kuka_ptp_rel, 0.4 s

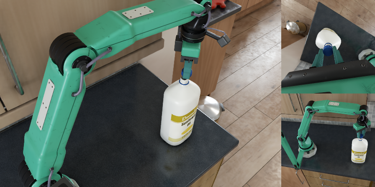R joints 10 21 72 87 -133, 483 -87 317, 0 0 -100, -84 -54 0, 30. Camera -82 -423 862, 52 48 -71, 69 -73 1

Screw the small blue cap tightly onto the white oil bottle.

GRIP(0.0)
